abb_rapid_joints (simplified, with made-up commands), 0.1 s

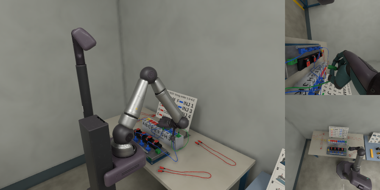R joints -5 36 -29 118 -106 -89 -24, 433 75 266, 50 52 -69, -54 81 22, 2, tips 18 34 106, 19 57 108, 7 45 63, -10 42 56, -22 42 51. Torso joints 806. Base. Camera -348 -735 903, 57 76 -32, 79 -61 -4
MoveAbsJ [-4.8,35.6,-29.0,117.9,-106.0,-88.9,-24.1], v10, fine, tool0;
g_MoveTo 1.8;
Set_thumb [17.5,34.2,105.9];
Set_index [19.3,57.4,107.5];
Set_middle [6.7,44.6,62.7];
Set_ring [-10.3,41.8,56.0];
Set_little [-21.9,41.7,51.1];
Set_torso [805.7];
Set_base [0.0,0.0,0.0];

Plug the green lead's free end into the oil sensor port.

MoveAbsJ [-4.3,36.9,-27.8,120.8,-102.1,-87.0,-29.9], v150, fine, tool0;
g_MoveTo 0.0;
Set_thumb [18.0,41.6,102.5];
Set_index [20.4,49.2,102.6];
Set_middle [6.7,44.3,62.7];
Set_ring [-10.5,42.0,55.9];
Set_little [-21.4,41.7,50.9];
Set_base [0.3,0.0,0.0];
